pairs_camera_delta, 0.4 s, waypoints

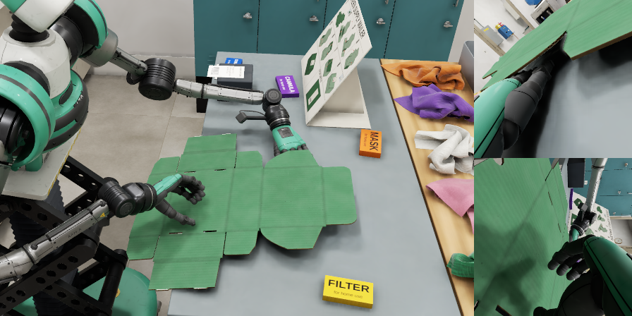R -106 122 1317, 74 52 43, 8 -69 72, 52, tips 15 14 124, 21 80 126, 4 80 125, -13 81 122, -28 83 109. L 140 50 1552, 14 96 26, -27 -21 94, 28, tips 56 -104 74, 26 -141 100, 4 -153 102, -18 -145 98, -40 -123 85. Base. Camera 1719, 2 -80 -60

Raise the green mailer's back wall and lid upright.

R: position x=+7 y=+14 z=+10 rotation rx=-2.2 ry=+4.3 rz=-3.5 grip=-1 thumb thumb_x=+0 thumb_y=+0 thumb_z=+0 index index_x=+0 index_y=+0 index_z=+0 middle middle_x=+0 middle_y=+0 middle_z=+0 ring ring_x=+0 ring_y=+0 ring_z=+0 little little_x=+0 little_y=-1 little_z=+0 | L: position x=+0 y=+0 z=+0 grip=+1 thumb thumb_x=+0 thumb_y=+0 thumb_z=+0 index index_x=+0 index_y=-3 index_z=-4 middle middle_x=+1 middle_y=-1 middle_z=-1 ring ring_x=+0 ring_y=+0 ring_z=+0 little little_x=+0 little_y=-1 little_z=-1 | base forward=+0 left=+0 turn_left=+0.0
